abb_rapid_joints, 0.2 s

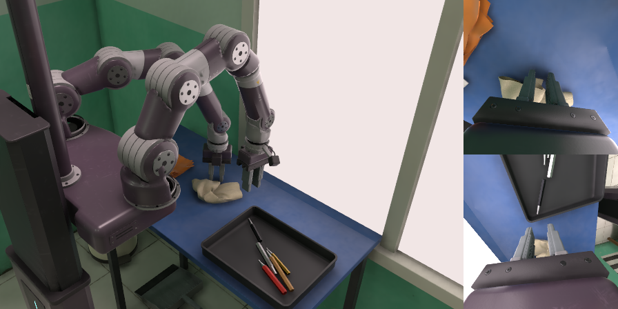R joints 0 31 34 93 0 28 -85, 413 -192 148, -10 0 -99, -99 9 10, 29. L joints -21 73 9 74 -2 27 -115, 487 29 17, -2 3 -100, 66 -75 -3, 24. Torso joints 811. Base. Camera -444 -913 1041, 60 56 -58, 69 -72 1
T_ROB_R: MoveAbsJ [0.5,30.6,33.8,93.2,0.2,28.3,-85.5], vmax, fine, tool0;
T_ROB_R: g_MoveTo 28.7;
T_ROB_L: MoveAbsJ [-21.1,72.6,8.6,73.6,-2.3,26.7,-115.2], vmax, fine, tool0;
T_ROB_L: g_MoveTo 24.0;
Set_torso [810.6];
Set_base [0.0,0.0,0.0];

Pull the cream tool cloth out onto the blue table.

T_ROB_L: MoveAbsJ [-21.0,73.0,8.6,73.2,-2.3,26.7,-115.3], vmax, fine, tool0;
Set_base [0.0,0.1,0.0];
